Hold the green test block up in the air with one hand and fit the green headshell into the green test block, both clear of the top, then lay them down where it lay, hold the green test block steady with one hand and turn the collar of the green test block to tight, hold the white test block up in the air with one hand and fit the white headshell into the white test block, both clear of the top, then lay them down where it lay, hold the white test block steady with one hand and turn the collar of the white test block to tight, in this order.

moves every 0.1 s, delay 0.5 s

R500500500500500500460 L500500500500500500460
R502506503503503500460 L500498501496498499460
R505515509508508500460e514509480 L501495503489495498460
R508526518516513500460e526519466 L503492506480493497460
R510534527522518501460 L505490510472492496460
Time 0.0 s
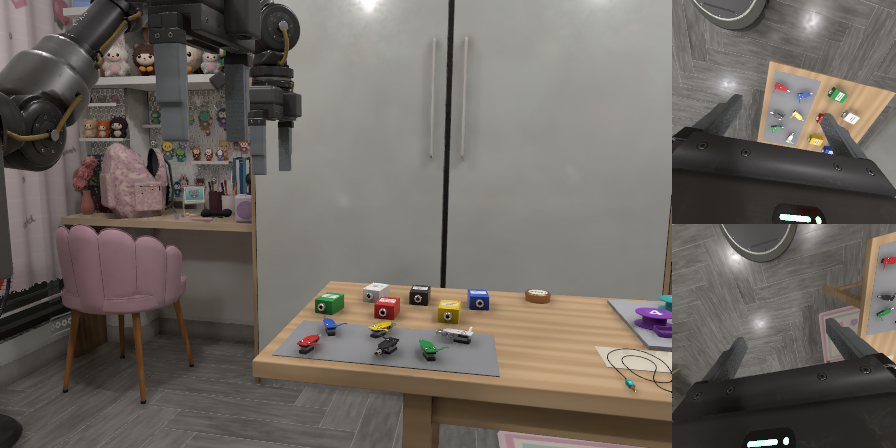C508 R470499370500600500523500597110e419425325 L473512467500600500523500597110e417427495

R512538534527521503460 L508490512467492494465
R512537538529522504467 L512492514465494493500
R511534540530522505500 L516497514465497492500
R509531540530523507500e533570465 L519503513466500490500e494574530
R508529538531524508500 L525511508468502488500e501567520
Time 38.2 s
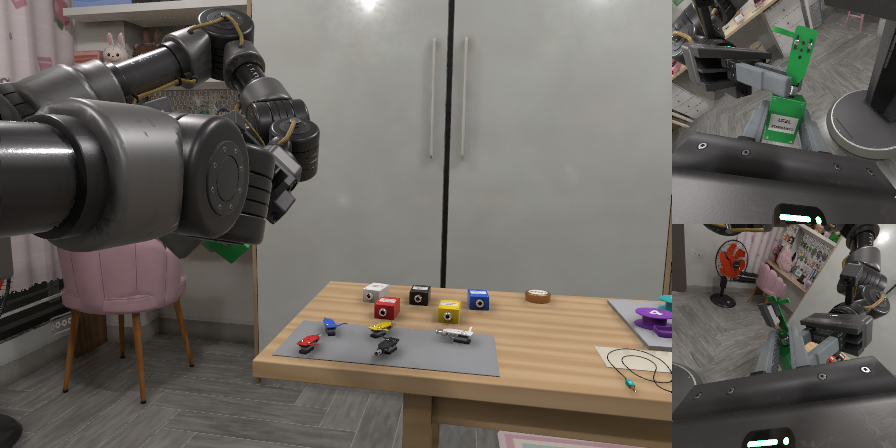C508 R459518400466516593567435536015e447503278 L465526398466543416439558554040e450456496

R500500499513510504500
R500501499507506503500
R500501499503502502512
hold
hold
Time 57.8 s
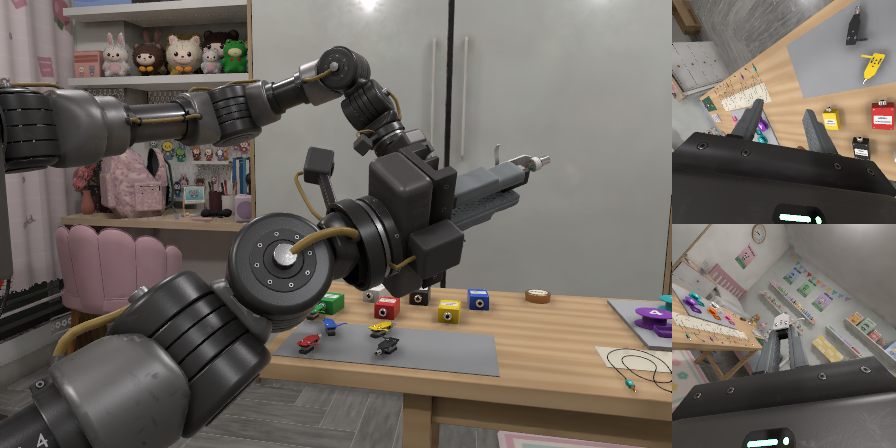C508 R536508361588473539497415447013e432554296 L539531477549582471450553568056e449487508

L478542557516485510500
L479543553517486511500
L482540544516488510500
L485535535514491509500
L490527524512494508500
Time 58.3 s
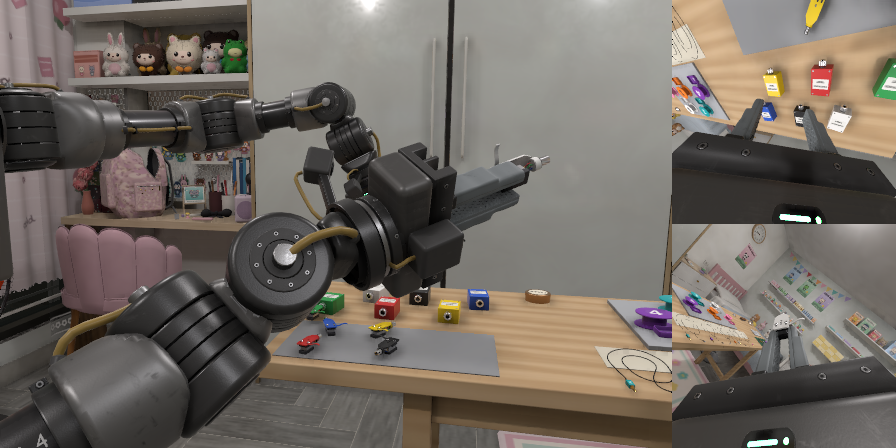C508 R536508361588473539497415447013e432554296 L529550509543590502427534560056e440492515

L494518514508496505500
L497509506504498503500
hold
hold
hold
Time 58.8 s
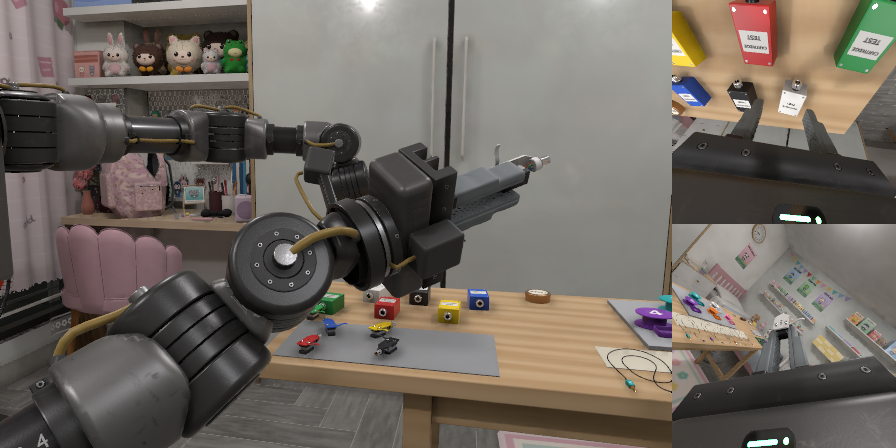C508 R536508361588473539497415447013e432554296 L520570533524591533413506548056e443497513

L501499499
hold
L502504501
L504515506
L506522509501500499500e506506495
L506522510
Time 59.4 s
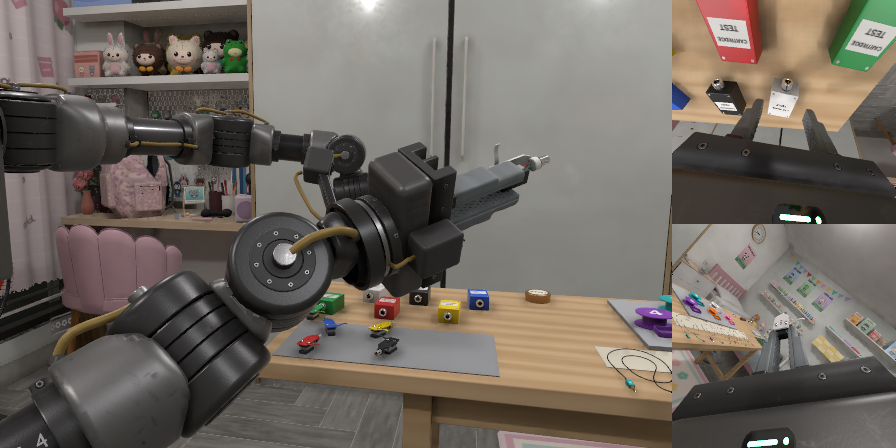C508 R536508361588473539497415447013e432554296 L519574535520590539411500546056e446499511

L504516507
L502511505500500500500
L501506503
hold
hold
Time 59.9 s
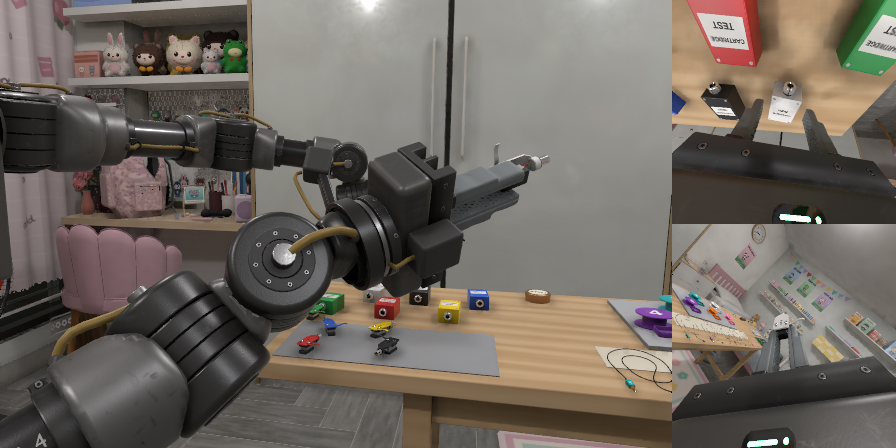C508 R536508361588473539497415447013e432554296 L521579537520590539411500546056e448501509

L499500500500500500460
L499500500500500500460
L500500500500500500460
L500500500500500500460
hold
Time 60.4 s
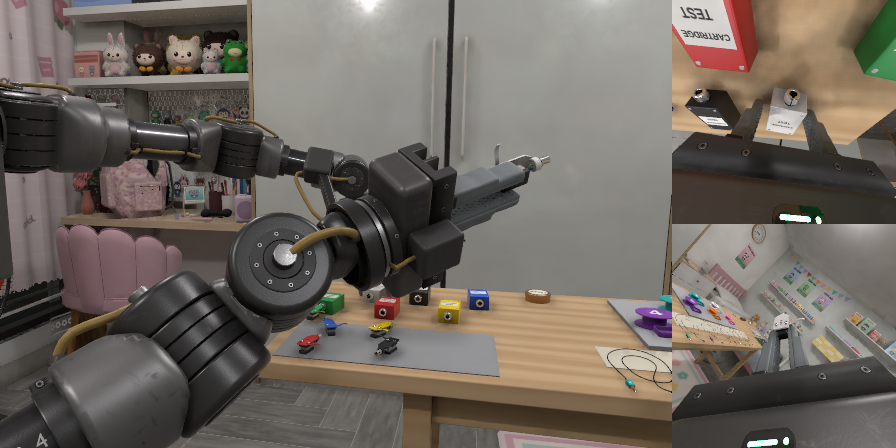C508 R536508361588473539497415447013e432554296 L522584540520590539411500546056e450503507

hold
hold
hold
L500491499
L500482498
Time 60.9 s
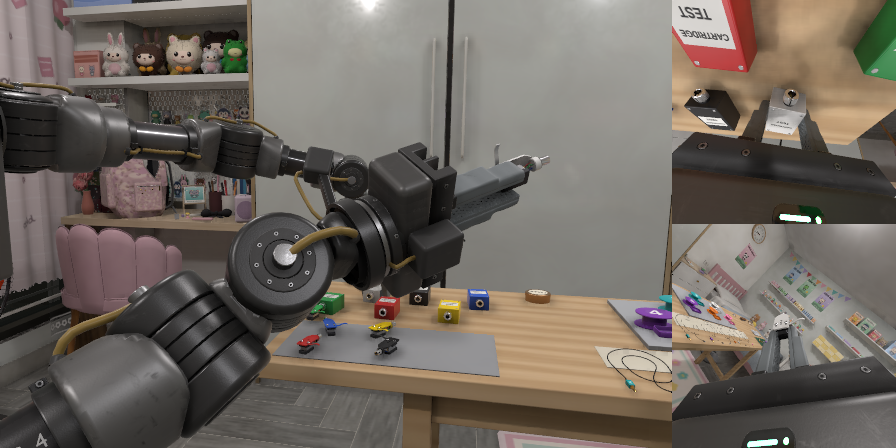C508 R536508361588473539497415447013e432554296 L522584540521590539411500546040e450503507

L503472494498500499500
L506467486495501498500
L514464469491503495500
L521464454487505493500
L525463444485507492500
L525462440484508492500
L525460437485509491500e503488497
L524459437487510491500e502488497
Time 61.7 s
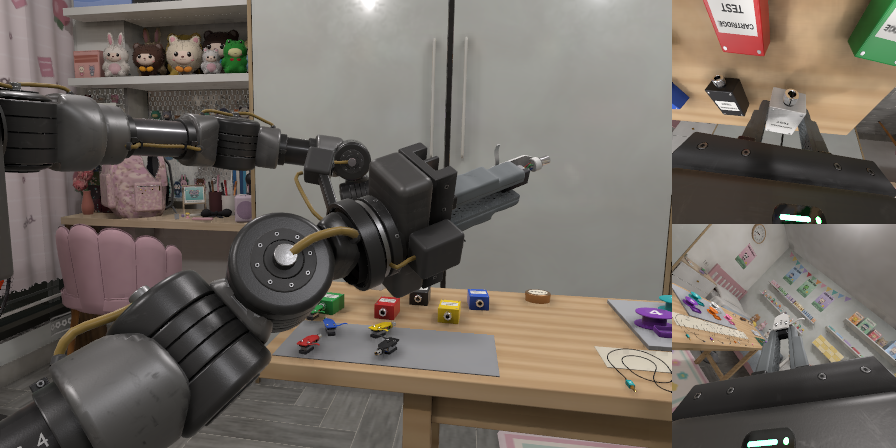C508 R536508361588473539497415447013e432554296 L523575537522591536412503547040e449499509

L523458437488511490500e506489495
L522458437490511490500e506490494
L521458438491511490500
L520458436493511490500
L520459436494511489500
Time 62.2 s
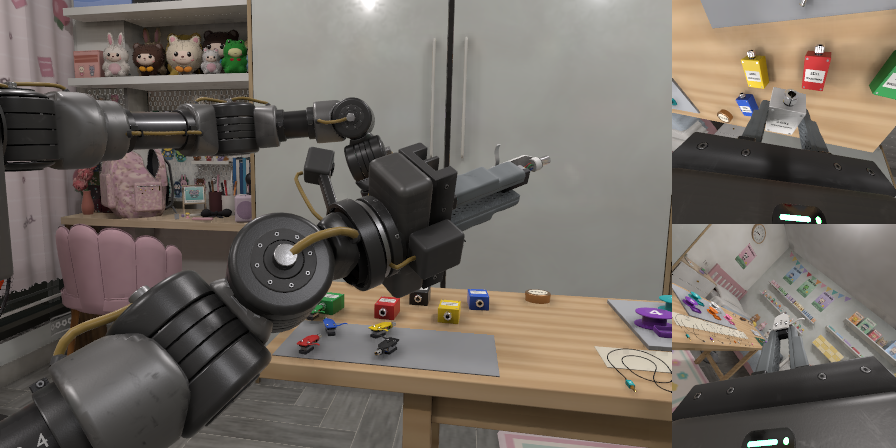C508 R536508361588473539497415447013e432554296 L535556510537592510419526553040e449493508

L520461435495511488500
L519464435496511487500
L518466433497511487500e515493483
L517469433497510487500e515494482
L516470431497510486500e515497481
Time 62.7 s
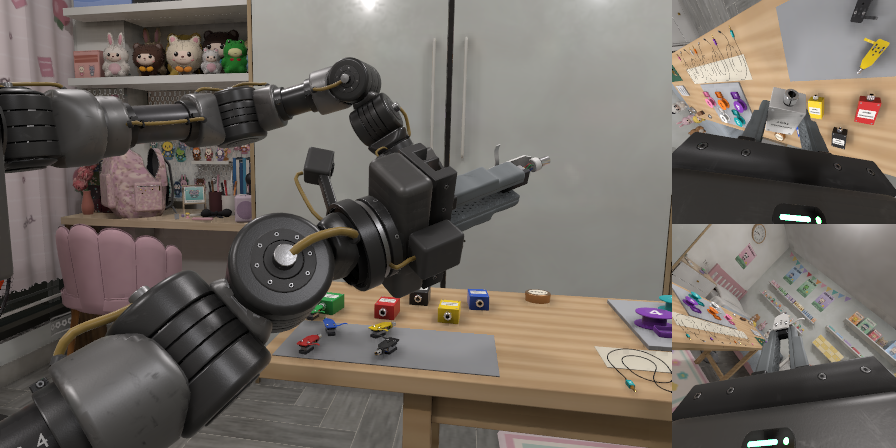C508 R536508361588473539497415447013e432554296 L545535478552585487437548561040e453488505

L515473429497509486500
L513475429496508486500
L511478429495507486500
L509480428494506486500e518506473
L507483427493505486500e517507472
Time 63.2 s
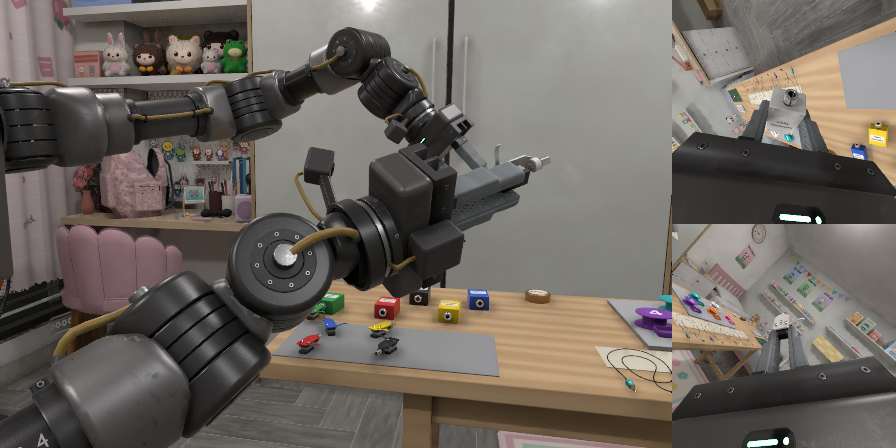C508 R536508361588473539497415447013e432554296 L554519448563572472459562566040e461485496

L504485427493503487500
L501489433492502489500
R500500500 L499492441492501490500
R504499502500501499500 L498495455492500493500e512522475
R507497504 L498497469494499495500e508518481
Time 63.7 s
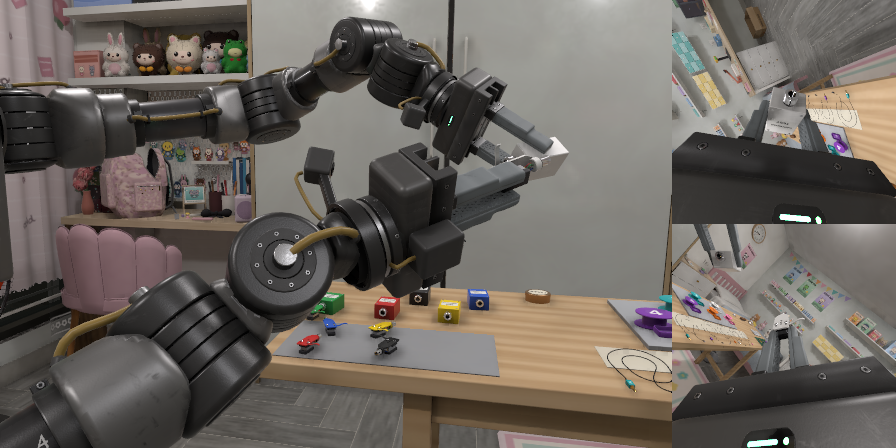C508 R536508361588473539497415447013e432554296 L561505408574551457487575565040e470486483

R508497504 L499499484
R506497503 L499499495499500499500
hold
hold
hold
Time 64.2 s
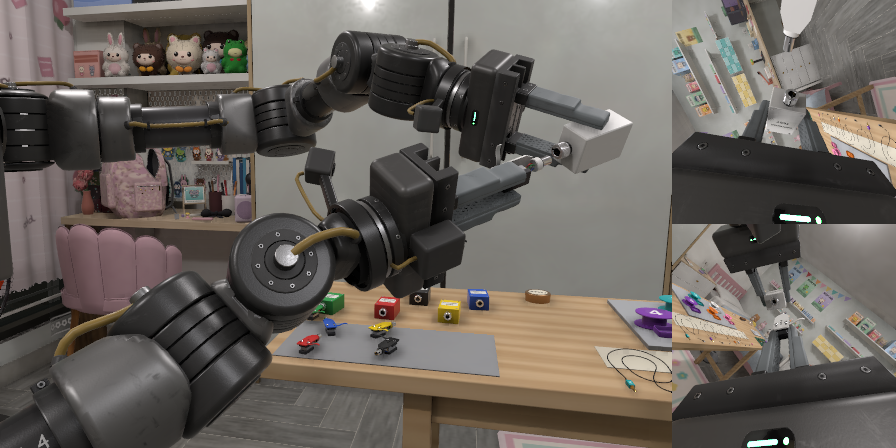C508 R537508361588472538496415447013e432554297 L562500376580531449503583555040e478493467

hold
hold
hold
hold
hold
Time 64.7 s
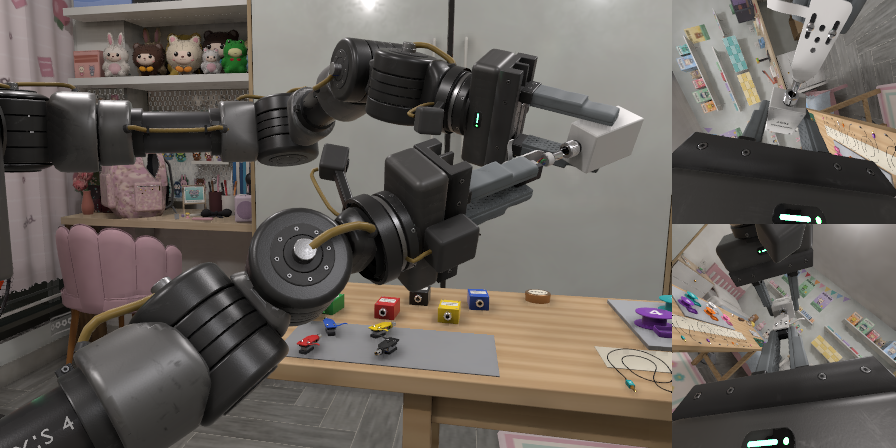C508 R540507362588472538496415447013e434552299 L562500372581528448505585553040e479495465

hold
R501499501499500500500
R503498502
R504498502
R503498501
R503498501e503495500
R504498502e504495501
Re503496501
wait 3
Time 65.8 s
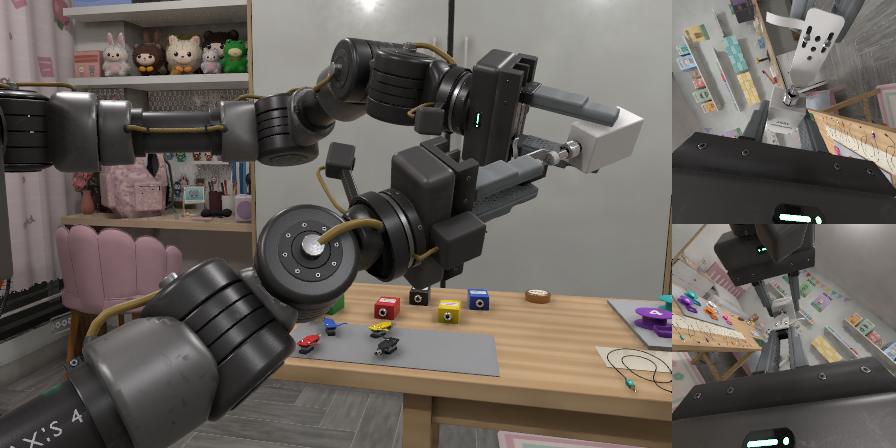C508 R541506363588472538496415448013e435551299 L562500372581528448504585553040e479495465

R503499501
R505498502
R507497503
R507497503
R506497502
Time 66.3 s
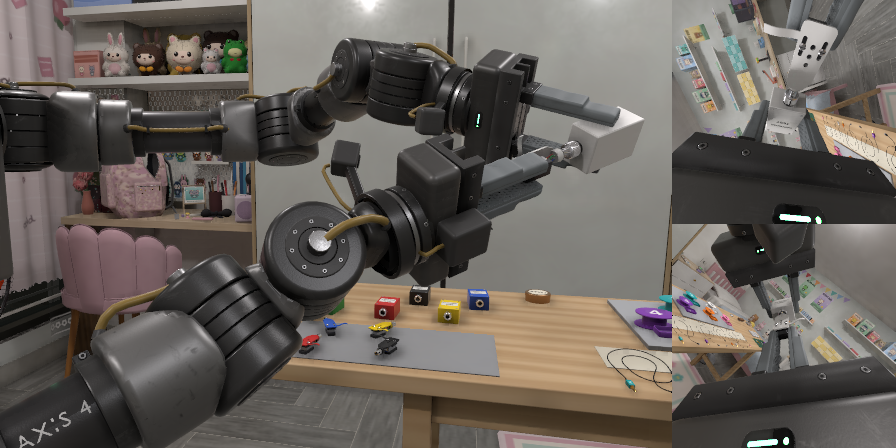C508 R542506364588472538496415448013e435550299 L562500372581528448505585553040e479495465

R505498502
hold
R502499500500501500500
R500499499
R498500499
